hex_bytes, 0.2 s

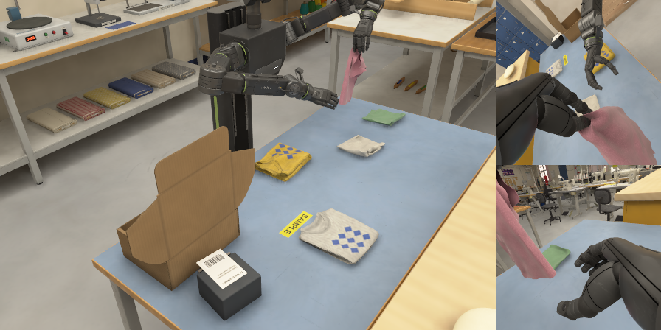R 283 730 1579, 34 64 68, 91 -5 -41, 55, tips 13 6 104, 18 73 105, 3 73 105, -10 73 102, -24 76 92. L 410 571 1682, 0 100 0, 51 0 86, 0, tips 13 -33 104, 22 -40 105, 2 -39 106, -10 -38 102, -23 -40 92. Base. Camera 882, -2 55 84, 100 4 0

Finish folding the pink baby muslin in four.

83180881C7AE88A8B652E8008008008008008008008008008008008008008008007E97FB7F48018018D8FFF800800800800800800800800800800800800800800800800800800
